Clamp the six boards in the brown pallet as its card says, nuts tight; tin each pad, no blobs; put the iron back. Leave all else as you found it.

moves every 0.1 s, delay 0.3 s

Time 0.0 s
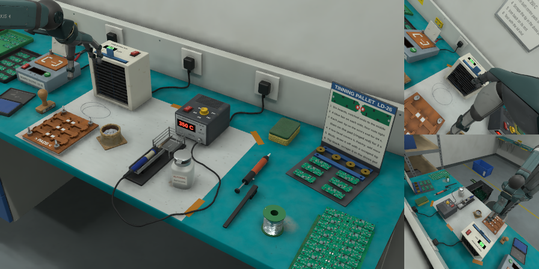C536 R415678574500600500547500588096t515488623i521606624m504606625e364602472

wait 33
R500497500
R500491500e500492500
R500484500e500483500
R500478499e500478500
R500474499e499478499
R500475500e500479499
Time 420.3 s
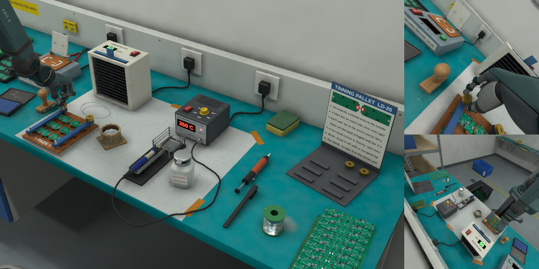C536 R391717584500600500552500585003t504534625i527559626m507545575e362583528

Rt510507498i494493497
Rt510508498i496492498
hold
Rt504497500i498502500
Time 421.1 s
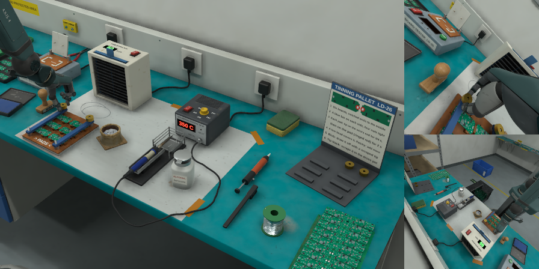C536 R392717583500600500552500585013t515527624i515565625m507545575e362583528

Rt485506500i514494500
Rt489508500i511493500
Rt497509500i504492499
Rt504510499i497491498
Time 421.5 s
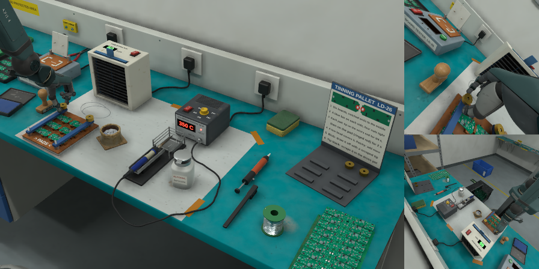C536 R391717583500600500552500585014t504526625i526565626m507545575e362583528

Rt508510499i494490497
Rt508505499i495493498
Ri495493498
Rt508503500i495494498
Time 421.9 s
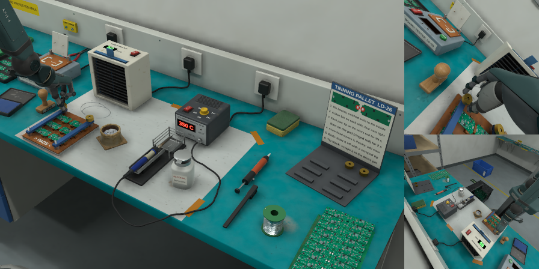C536 R391717584500600500552500585001t502536624i529558625m507545575e362583528

Rt508504499i494494497
Rt509504498i494494497
Rt510505498i494494497
Rt510506498i494493497
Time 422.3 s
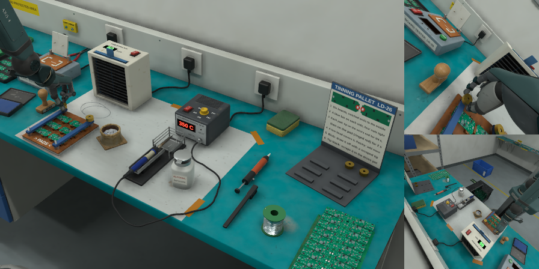C536 R391717584500600500552500585005t505533625i526560626m507545575e362583528

Rt509507498i495492497
Rt508508498i496492498
Rt503498500i497501500
Rt502495500i499504500
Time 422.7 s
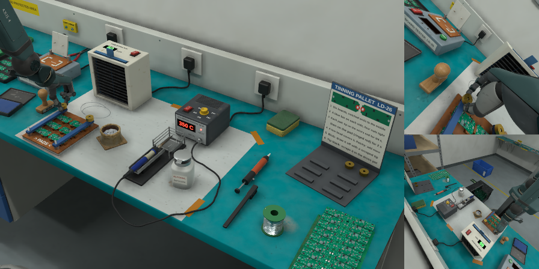C536 R392717584500600500552500585009t512530624i518563625m507545575e362583528

Rt501495500i500505500
Rt497496500i504503500
Rt490500500i509500500
Rt486505500i514496500
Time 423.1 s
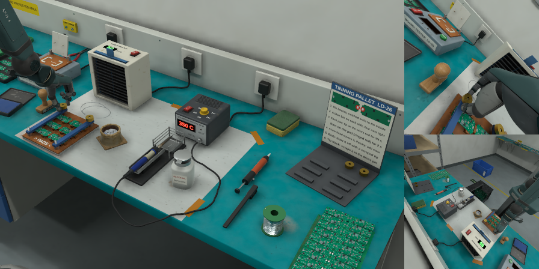C536 R391717583500600500552500585015t515526624i515566625m507545575e362583528

Rt486507500i513493500
Rt493508500i507493500
Rt501509500i499491499
Rt507511499i494490498
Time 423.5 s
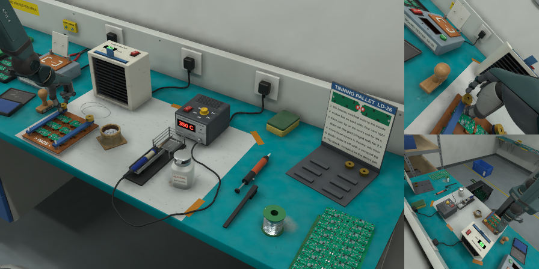C536 R391717583500600500552500585012t502528625i529564625m507545575e362583528

Rt509507500
Rt507504499
Rt507503499i496494497
Rt508503499i495495498
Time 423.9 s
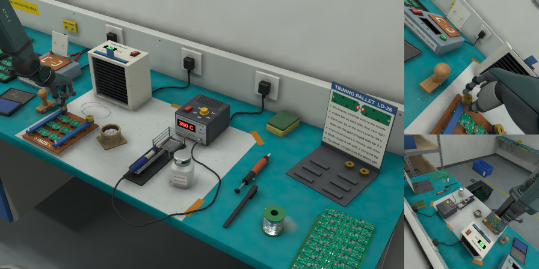C536 R391717584500600500552500585000t503536625i528558625m507545575e362583528

Rt509504498i494495497
Rt510504498i493495497
Rt510505498i493494497
Rt510506498i494493497
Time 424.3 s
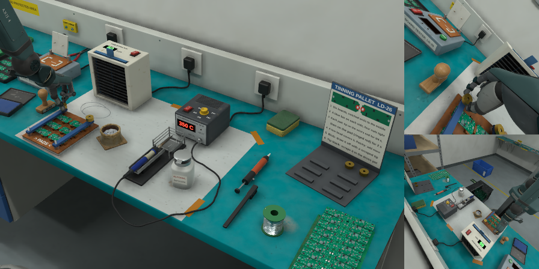C536 R391717584500600500552500585005t505533624i525560625m507545575e362583528

Rt509508498i496493498
Rt504499500i497501500
Rt502497500i498503500
Rt501495500i499505500
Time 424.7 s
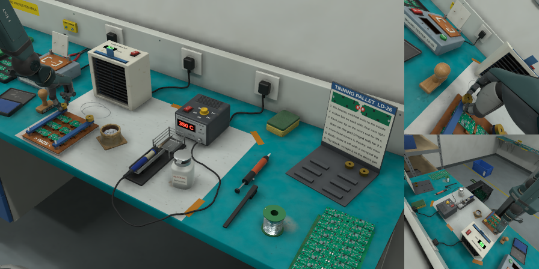C536 R391717584500600500552500585010t513529624i517562625m507545575e362583528

Rt499496500i502504500
Rt493498500i507502500
Rt487503500i512497500
Rt485507500i514494500
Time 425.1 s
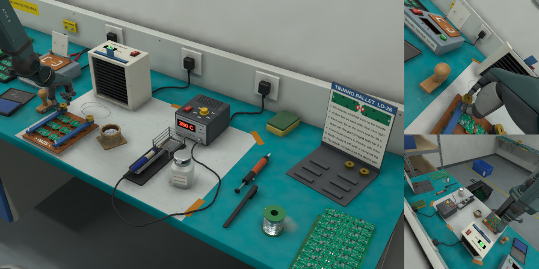C536 R391717583500600500552500585016t515525624i515567625m507545575e362583528

Rt490508500i509493500
Rt498509499i502492499
Rt505510499i496490498
Rt508510499i494490498
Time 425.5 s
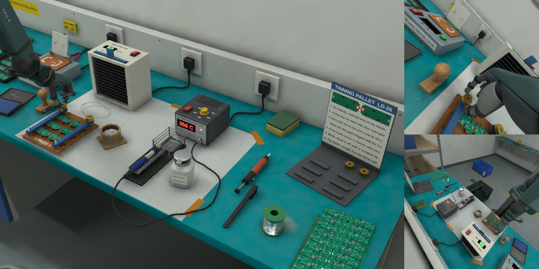C536 R391717583500600500552500585010t500529625i530563625m507545575e362583528

Rt508505500i496493498
Ri496494498
Rt508503499i495495497
Rt509503499i494495498
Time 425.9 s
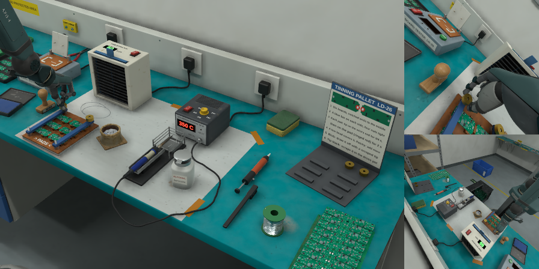C536 R391717584500600500552500585001t503535624i528558625m507545575e362583528

Rt510503498i494495497
Rt511505498i494494497
Rt510506498i494494497
Rt510507498i495493498
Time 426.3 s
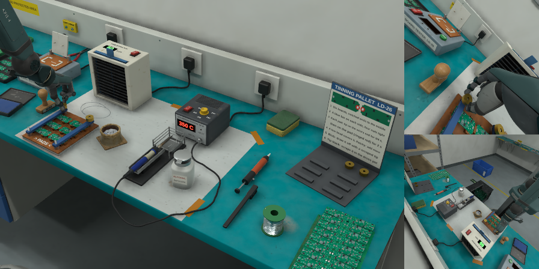C536 R391717584500600500552500585006t506532624i524561625m507545575e362583528

hold
Rt504498500i497502500
Rt503495500i499505500
Rt501495500i500505500
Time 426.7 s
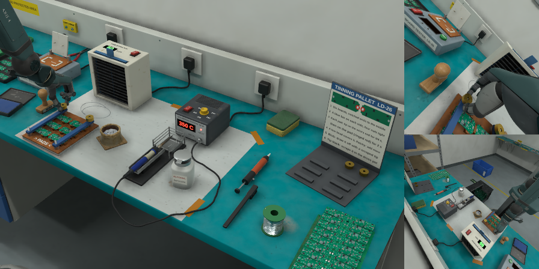C536 R392717583500600500552500585010t513529624i516563625m507545575e362583528

Rt496497500i505503500
Rt489501500i511499500
Rt485506500i514495500
Rt487508500i512493500
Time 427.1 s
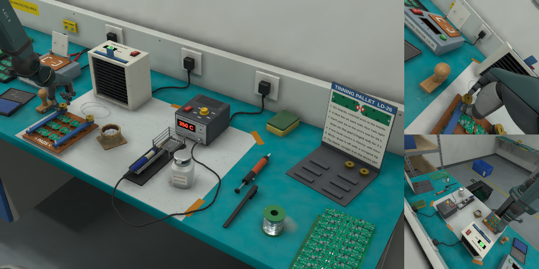C536 R391717583500600500552500585017t514524624i516568625m507545575e362583528

Rt495509500i505492500
Rt503510499i498491498
Rt508510499i494490497
Rt509506500
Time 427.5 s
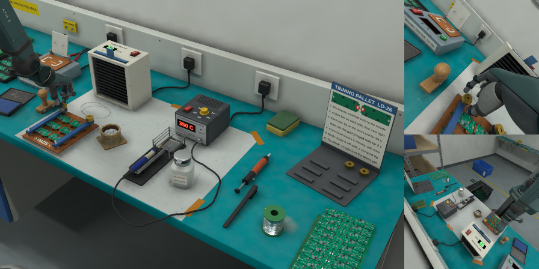C536 R391717583500600500552500585007t499531624i531561626m507545575e362583528

Ri495494498
Rt508504499i495494498
Rt508504499i494494498
Rt510504498i494494497
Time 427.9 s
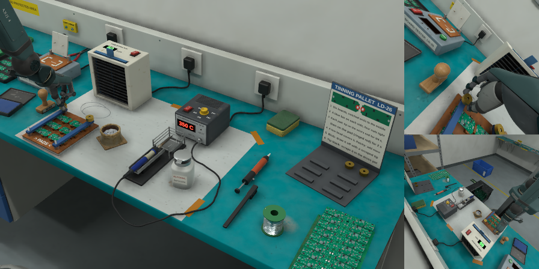C536 R392717584500600500552500585002t503535624i528558625m507545575e362583528

Rt511505498i494494497
Rt511505498i494493497
Rt510507498i495493497
Rt509508498i496492498
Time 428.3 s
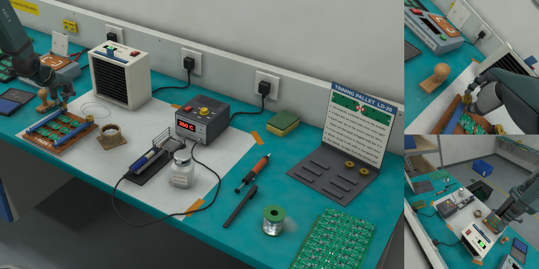C536 R392717584500600500552500585007t507531624i522562625m507545575e362583528

Rt505499500i497501500
Rt503496500i498503500
Rt503494500i500505500
Rt499496500i503504500
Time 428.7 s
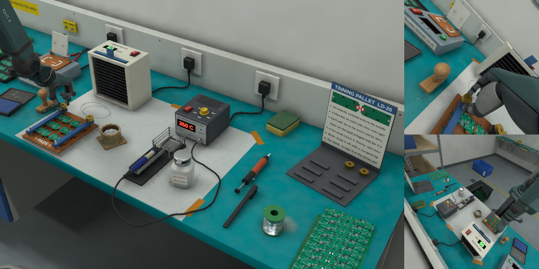C536 R392717583500600500552500585010t513529624i515564625m507545575e362583528

Rt492499500i509501500
Rt486504500i513496500
Rt485507500i513493500
Rt492508500i508492500
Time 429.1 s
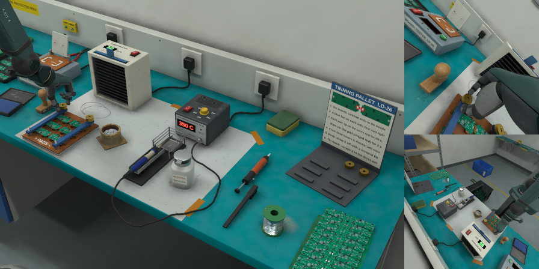C536 R391717583500600500552500585017t513524624i519568625m507545575e362583528

Rt500509500i501492499
Rt506510499i495490498
Rt508510499i494490497
Rt507505500i495493498
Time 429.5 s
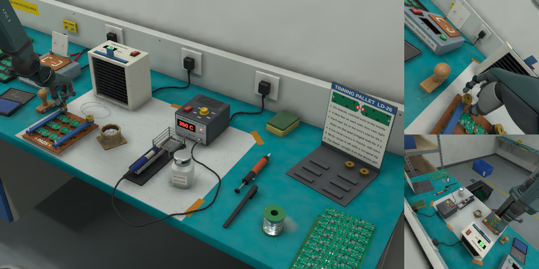C536 R391717583500600500552500585005t500532625i531559625m507545575e362583528

Rt507504500i495494498
Rt508503499i494494497
Rt509504498i494494497
Rt510504498i494494497
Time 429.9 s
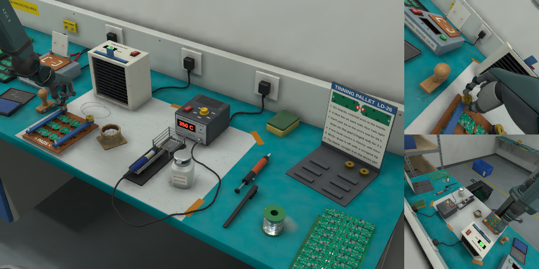C536 R391717584500600500552500585002t503534625i528559626m507545575e362583528

Rt510505498i494494497
Rt510507498i494493497
Ri495492498
Rt507508498
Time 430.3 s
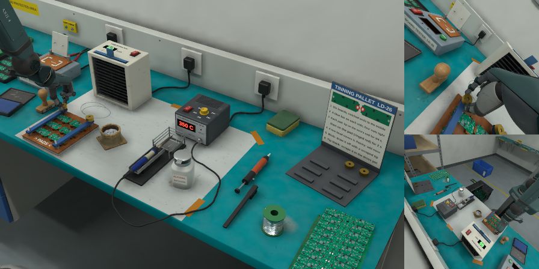C536 R391717584500600500552500585008t509531624i521562625m507545575e362583528

Rt502497500i498502500
Rt501494500i499505500
Rt499495500i501505500
Rt494497500i506503500
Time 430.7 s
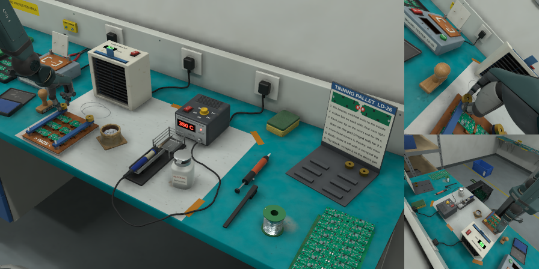C536 R392717583500600500552500585010t515529625i515563626m507545575e362583528

Rt488502500i512498500
Rt485506500i514494500
Rt489508500i510492500
Rt497509499i504492499
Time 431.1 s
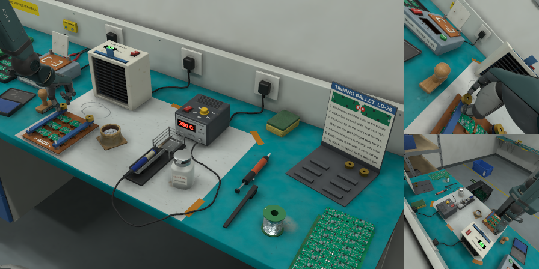C536 R391717583500600500552500585017t509524625i521567626m507545575e362583528

Rt504510499i497491498
Rt508510499i494490497
Rt508505500i495493498
Ri496494498
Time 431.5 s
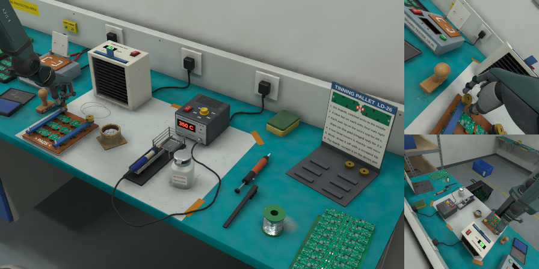C536 R391717583500600500552500585002t501534624i530558625m507545575e362583528

Rt507503499i495495498
Rt508503499i494495498
Rt510504498i494495497
Rt510505498i494494497
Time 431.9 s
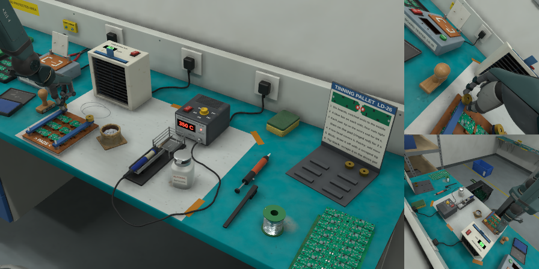C536 R391717584500600500552500585002t504535624i527558625m507545575e362583528

Rt510506498i494494497
Rt510507498i495493498
Ri496492498
Rt504498500i497502500
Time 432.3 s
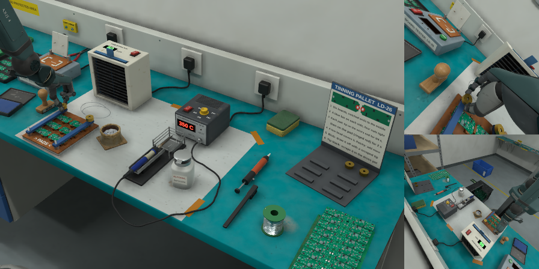C536 R391717584500600500552500585008t510530624i520562625m507545575e362583528

Rt502495500i498504500
Rt501495500i500505500
Rt497497500i504504500
Rt491500500i510500500
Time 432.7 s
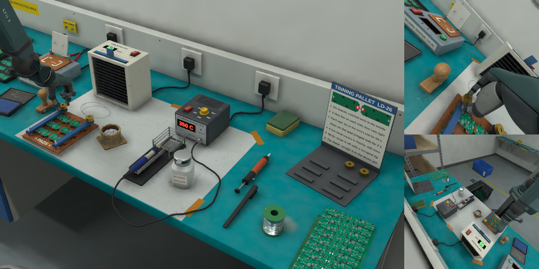C536 R391717583500600500552500585013t515527624i515564625m507545575e362583528

Rt486505500i514496500
Rt486507500i513493500
Rt492508499i506492499
Rt501509499i499491498
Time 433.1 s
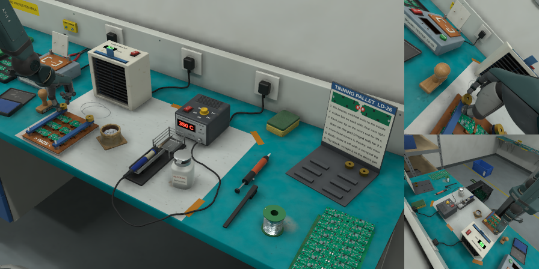C536 R391717583500600500552500585015t507525625i524566626m507545575e362583528

Rt507510499i494490498
Rt509507500
hold
Rt507504500i496494498
